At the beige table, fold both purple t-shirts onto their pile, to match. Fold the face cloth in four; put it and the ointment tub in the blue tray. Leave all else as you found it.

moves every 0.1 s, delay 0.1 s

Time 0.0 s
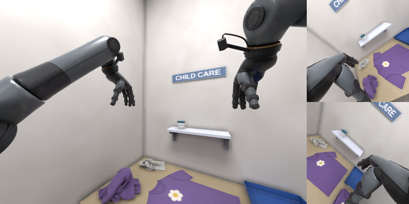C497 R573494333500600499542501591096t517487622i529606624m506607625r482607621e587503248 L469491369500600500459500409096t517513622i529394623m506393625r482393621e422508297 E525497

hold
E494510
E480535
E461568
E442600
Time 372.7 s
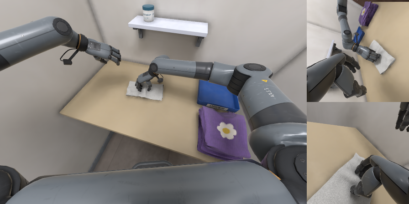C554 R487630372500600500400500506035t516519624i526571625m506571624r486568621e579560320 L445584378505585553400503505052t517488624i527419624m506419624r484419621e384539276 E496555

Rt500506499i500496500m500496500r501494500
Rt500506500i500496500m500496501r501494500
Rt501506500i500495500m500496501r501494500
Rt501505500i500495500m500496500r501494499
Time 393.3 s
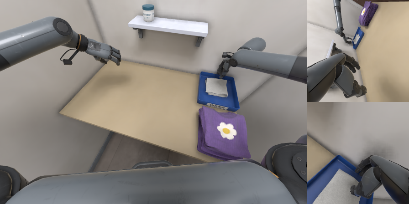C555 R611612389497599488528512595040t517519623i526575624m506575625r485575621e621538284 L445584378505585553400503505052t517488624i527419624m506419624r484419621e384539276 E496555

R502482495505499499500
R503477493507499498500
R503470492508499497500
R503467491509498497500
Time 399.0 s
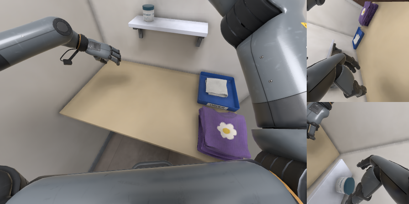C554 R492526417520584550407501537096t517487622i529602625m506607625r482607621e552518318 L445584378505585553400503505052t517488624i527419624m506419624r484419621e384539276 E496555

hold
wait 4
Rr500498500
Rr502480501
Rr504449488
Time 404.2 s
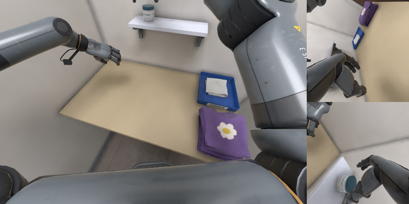C554 R493531420520584550407500537085t517499625i528599626m506602625r487540566e551520319 L445584378505585553400503505052t517488624i527419624m506419624r484419621e384539276 E496555

R504513510501500501500r500500501
R503513509
R503513509
R503513508t500499500
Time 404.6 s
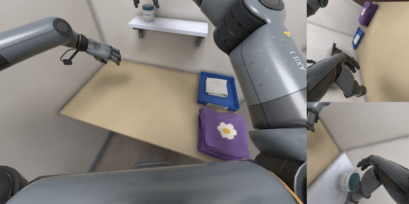C554 R494537425520584551407499537091t517494624i529601625m506601625r487540567e550524320 L445584378505585553400503505052t517488624i527419624m506419624r484419621e384539276 E496555

R502511507
R502507505
R501505504
hold
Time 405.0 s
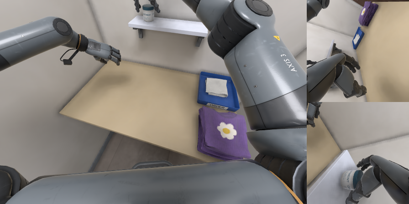C555 R495541427520584551407499537092t517493624i529601625m506601625r487540567e548525321 L445584378505585553400503505052t517488624i527419624m506419624r484419621e384539276 E496555

hold
hold
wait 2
Rt500504500i499494500m500496500
hold
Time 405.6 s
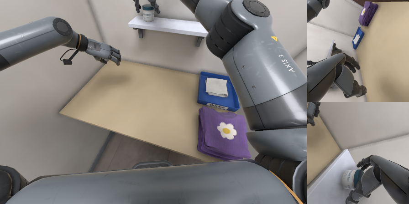C554 R495541428520584551407499537089t517494624i528599625m506600625r487540567e547525321 L445584378505585553400503505052t517488624i527419624m506419624r484419621e384539276 E496555

Rt500504500i500495500m500496500
Rt500504500i500495500m500495500
Rt500504500i499495500
Rt500504500i500495500m500495500
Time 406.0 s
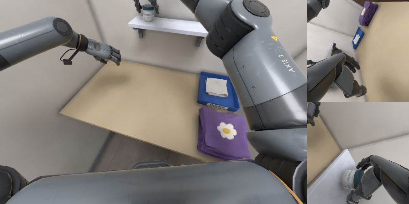C554 R495541428520584551407499537076t517500624i528591625m506594625r487540567e547525321 L445584378505585553400503505052t517488624i527419624m506419624r484419621e384539276 E496555

Rt500503500i500495500m500495500
Rt500503500i499495500m500495500
Rt500503500i500495500m500495500
Rt500503500i500495500m500495500
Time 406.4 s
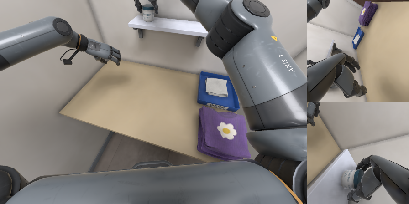C554 R495541428520584551407499537066t517504624i527585625m506588625r487540567e547525321 L445584378505585553400503505052t517488624i527419624m506419624r484419621e384539276 E496555

Rt500503500i500495500m500495500
Rt499503500i500495500m500495500
Rt499503500i500495500m500495500
Rt500504500i500495500m500495500
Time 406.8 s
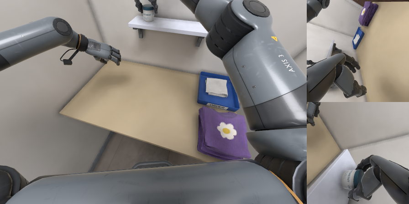C554 R495541428520584551407499537057t517507624i526579625m506581625r487540567e547525321 L445584378505585553400503505052t517488624i527419624m506419624r484419621e384539276 E496555

Ri500495500m500495500
Rt500499500i500499500m500495500
Ri500501500m500498500
Rt500508500i500496500m500497499r500500499
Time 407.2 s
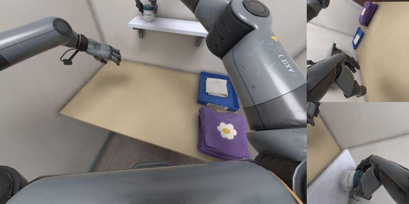C554 R495541428520584551407499537054t517507624i526577625m506577625r487540567e547525321 L445584378505585553400503505052t517488624i527419624m506419624r484419621e384539276 E496555

Rt501518499i499492499m500494498r500500497
Rt502524497i499489498m500491497
Rt502522497r500500497
Rt502523497i499488498m500489497r500500497
Rr500500497
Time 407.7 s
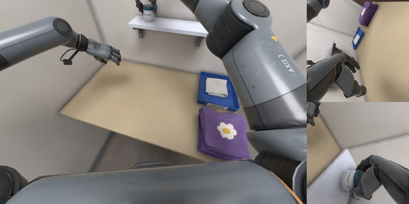C554 R495542428520584551407499537049t517510624i526576625m506576624r487540563e547525321 L445584378505585553400503505052t517488624i527419624m506419624r484419621e384539276 E496555

Rr500500497
hold
Rr500501497
hold
hold
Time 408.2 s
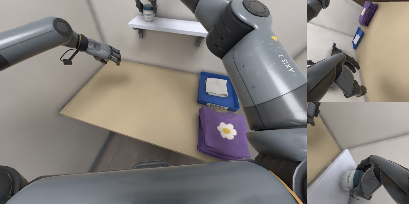C554 R495542428520584551407499537049t517510624i526576625m506576624r487541558e547525321 L445584378505585553400503505052t517488624i527419624m506419624r484419621e384539276 E496555

Rr500501499
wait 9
R500494497
R500488494
R500484490
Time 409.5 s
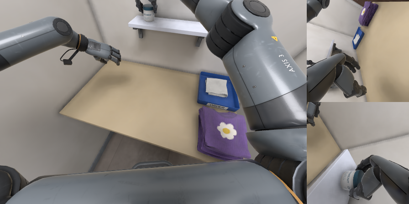C555 R495541427520584551407500537049t517510624i526576625m506576624r487542557e548525320 L445584378505585553400503505052t517488624i527419624m506419624r484419621e384539276 E496555

R499483484499500500500e516489497
R500487475499501499500
R501491467500502499500
R504496462500503500500
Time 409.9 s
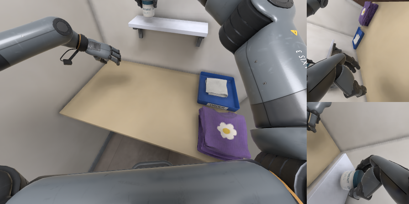C555 R495534419521584551407501538049t517510624i526576625m506576624r487542557e561521320 L445584378505585553400503505052t517488624i527419624m506419624r484419621e384539276 E496555

R507497461499503501500
R509499464499503500500
R510501469499504500500
R514504473500505500500
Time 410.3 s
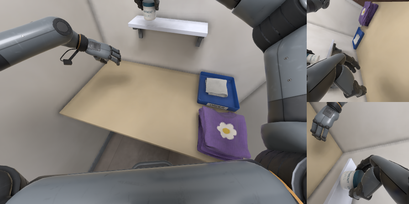C554 R498533405523584550409500541049t517510624i526576625m506576624r487542557e573521317 L445584378505585553400503505052t517488624i527419624m506419624r484419621e384539276 E496555

R518507475500505500500e529498488
R523511475499506500500
R526514476499506500500
R527517478499506500500
